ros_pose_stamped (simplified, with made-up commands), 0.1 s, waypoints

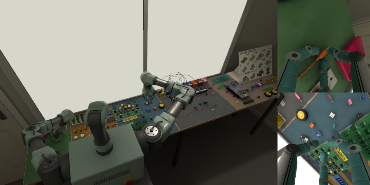R 477 -405 199, 6 -16 -99, -35 92 -17, 26, tips 0 -21 147, 18 10 146, -18 11 146. L 544 360 19, -5 66 -75, -6 75 66, 25, tips 0 21 146, 18 -9 146, -18 -9 146. Base. Camera -346 -22 1099, 70 -25 -67, -35 -94 -2
right_pose: {position: {x: 0.4774, y: -0.4055, z: 0.1992}, orientation: {x: -0.182, y: 0.980, z: -0.082, w: 0.016}}
right_gripper: {position: 0.0261}
right_thumb: {thumb_x: 0.0000, thumb_y: -0.0209, thumb_z: 0.1466}
right_index: {index_x: 0.0184, index_y: 0.0105, index_z: 0.1464}
right_middle: {middle_x: -0.0182, middle_y: 0.0105, middle_z: 0.1464}
left_pose: {position: {x: 0.5445, y: 0.3596, z: 0.0189}, orientation: {x: 0.036, y: -0.935, z: -0.352, w: 0.012}}
left_gripper: {position: 0.0254}
left_thumb: {thumb_x: 0.0000, thumb_y: 0.0211, thumb_z: 0.1464}
left_index: {index_x: 0.0183, index_y: -0.0090, index_z: 0.1462}
left_middle: {middle_x: -0.0182, middle_y: -0.0094, middle_z: 0.1460}
base: {forward: 0.0000, left: 0.0000, turn_left: 0.000}

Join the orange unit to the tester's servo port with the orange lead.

right_pose: {position: {x: 0.4779, y: -0.4046, z: 0.1992}, orientation: {x: -0.178, y: 0.981, z: -0.081, w: 0.019}}
right_gripper: {position: 0.0260}
right_thumb: {thumb_x: 0.0000, thumb_y: -0.0212, thumb_z: 0.1470}
right_index: {index_x: 0.0183, index_y: 0.0104, index_z: 0.1464}
right_middle: {middle_x: -0.0181, middle_y: 0.0105, middle_z: 0.1464}
left_pose: {position: {x: 0.5440, y: 0.3602, z: 0.0166}, orientation: {x: 0.035, y: -0.936, z: -0.351, w: 0.013}}
left_gripper: {position: 0.0269}
left_thumb: {thumb_x: 0.0000, thumb_y: 0.0214, thumb_z: 0.1468}
left_index: {index_x: 0.0189, index_y: -0.0105, index_z: 0.1465}
left_middle: {middle_x: -0.0186, middle_y: -0.0105, middle_z: 0.1464}
base: {forward: 0.0001, left: 0.0005, turn_left: 0.000}
